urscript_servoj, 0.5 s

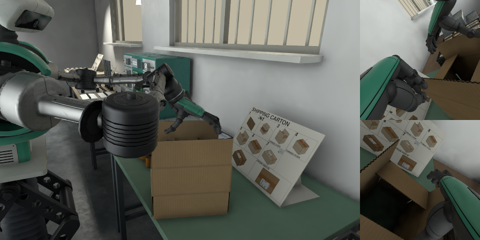R joints 81 53 -77 116 49 -92 80, 500 -187 277, -1 -1 -100, 94 -35 -1, 96, tips 15 -36 106, 21 130 107, 4 130 108, -12 131 104, -30 124 85. L joints 73 38 -72 91 104 -33 -32, 552 -34 297, 19 -46 -87, -34 80 -50, 2, tips 11 -34 123, 21 -51 126, 3 -51 126, -12 -51 122, -28 -53 109. Torso joints 328. Base. Camera 104 -823 574, 46 83 -31, 88 -48 1
servoj([1.4154, 0.9214, -1.3366, 2.0230, 0.8579, -1.5999, 1.3891]) # right
rq_move(0) # right
set_thumb([0.015, -0.036, 0.106]) # right
set_index([0.021, 0.130, 0.107]) # right
set_middle([0.004, 0.130, 0.108]) # right
set_ring([-0.012, 0.131, 0.104]) # right
set_little([-0.030, 0.124, 0.085]) # right
servoj([1.2670, 0.6557, -1.2613, 1.5838, 1.8134, -0.5722, -0.5620]) # left
rq_move(251) # left
set_thumb([0.011, -0.034, 0.123]) # left
set_index([0.021, -0.051, 0.126]) # left
set_middle([0.003, -0.051, 0.126]) # left
set_ring([-0.012, -0.051, 0.122]) # left
set_little([-0.028, -0.053, 0.109]) # left
set_torso([0.328])
set_base([0.000, 0.000, 0.0000])

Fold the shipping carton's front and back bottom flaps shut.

servoj([1.2730, 0.8914, -1.4531, 1.9828, 0.6752, -1.4701, 1.4990]) # right
set_thumb([0.015, -0.037, 0.106]) # right
set_ring([-0.012, 0.131, 0.105]) # right
set_little([-0.031, 0.125, 0.084]) # right
servoj([1.2258, 0.6352, -1.2829, 1.5895, 1.7782, -0.5280, -0.5651]) # left
rq_move(255) # left
set_thumb([0.014, -0.040, 0.124]) # left
set_index([0.021, -0.050, 0.126]) # left
set_middle([0.004, -0.051, 0.126]) # left
set_little([-0.028, -0.054, 0.109]) # left
set_base([0.000, 0.000, 0.0001])
